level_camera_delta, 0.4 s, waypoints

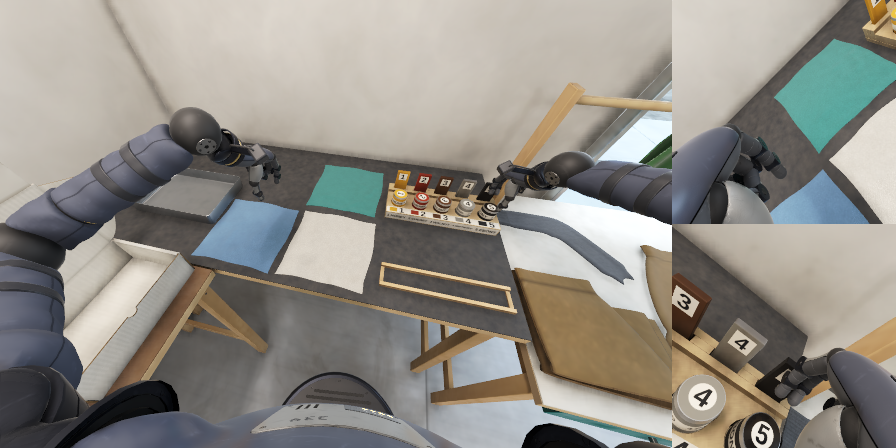R 488 470 494, 2 100 4, 22 -4 97, 55, tips 15 11 124, 23 81 125, 7 82 125, -10 40 66, -21 39 59. L -171 378 440, 0 100 0, -40 0 -92, 34, tips 15 -13 125, 15 -81 125, 6 -44 74, -10 -40 66, -22 -39 59. Base. Head 5 50. Camera 1436, 0 77 64, 100 0 0

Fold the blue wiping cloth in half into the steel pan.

R490466494500500500501t500500500i500500500m500501500r500500500l500500500 L500499500500500500501t500500500i500500500m500500500r500500500l500500500 B500500500 E501500
